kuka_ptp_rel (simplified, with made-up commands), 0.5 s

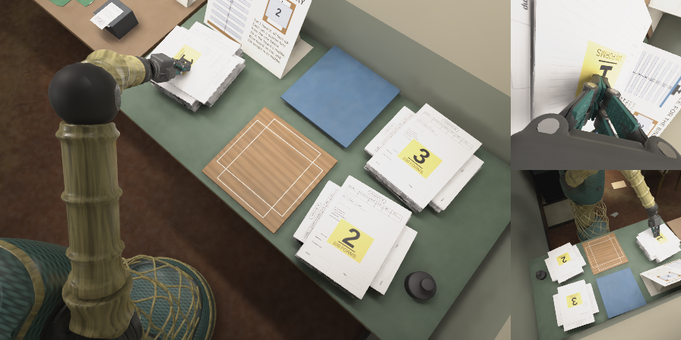R joints 131 -11 25 95 80 35 31, 892 52 112, 70 -16 -70, 68 -16 72, 0. Torso joints 619. Base. Camera 278 -555 1160, 30 19 -93, 38 -92 -7

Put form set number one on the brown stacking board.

PTP_REL {A1 2.15, A2 1.38, A3 4.62, A4 7.19, A5 -4.33, A6 5.18, A7 5.97}
GRIP(0.4)
SET_torso({t1 -0.9})
